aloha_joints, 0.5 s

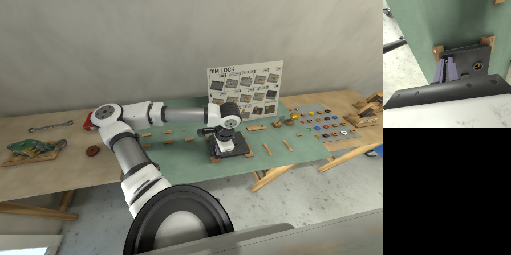R joints -36 92 86 138 85 91 166, 506 -179 46, 0 -1 -100, 100 3 0, 8. Torso joints 612. Base. Head -10 50. Camera 245 -13 550, 64 -11 -76, -17 -99 0
[-0.621, 1.606, 1.498, 2.413, 1.491, 1.586, 2.889, 0.07, 0.612, 0.000, 0.000, 0.000, -0.173, 0.871]

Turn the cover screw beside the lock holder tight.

[-0.620, 1.609, 1.505, 2.413, 1.499, 1.577, 2.761, 0.21, 0.612, 0.000, 0.000, 0.000, -0.174, 0.871]
